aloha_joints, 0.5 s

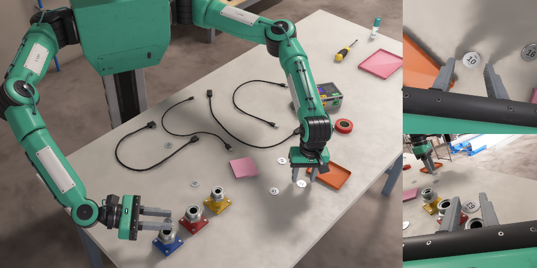R joints 95 21 -134 53 -135 -50 61, 832 -76 110, 32 93 -17, 95 -33 -1, 29. L joints 93 34 -111 50 105 -78 -6, 773 387 26, -1 -1 -100, -34 -94 1, 46. Torso joints 590. Base. Camera 1492 -222 1065, -68 25 -69, 35 94 0
[1.632, 0.590, -1.935, 0.873, 1.833, -1.355, -0.098, 0.42, 1.663, 0.361, -2.340, 0.931, -2.357, -0.866, 1.057, 0.27, 0.590, 0.000, 0.000, 0.000]

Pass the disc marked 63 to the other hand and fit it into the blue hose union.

[1.632, 0.594, -1.932, 0.879, 1.832, -1.348, -0.094, 0.42, 1.638, 0.357, -2.335, 0.915, -2.353, -0.869, 1.041, 0.23, 0.590, 0.000, 0.000, 0.000]
